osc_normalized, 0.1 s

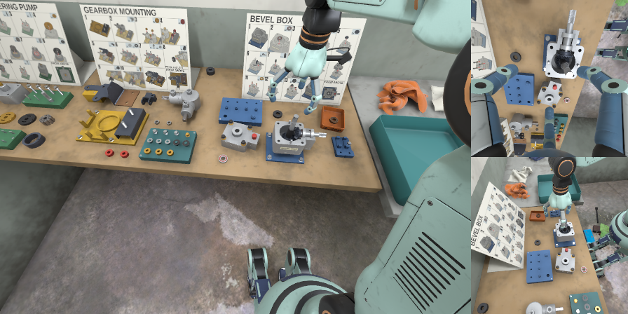R 474 40 199, 0 0 -100, -86 50 -1, 103, tips 0 -63 147, 49 28 147, -50 29 147. Camera 48 210 560, 53 0 -85, 0 -100 0

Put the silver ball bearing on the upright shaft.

[-0.063, 0.158, -0.008, 0.003, -0.011, 0.079, -0.18, 0.000, 0.016, 0.000, -0.021, -0.012, 0.000, 0.019, -0.006, 0.000]
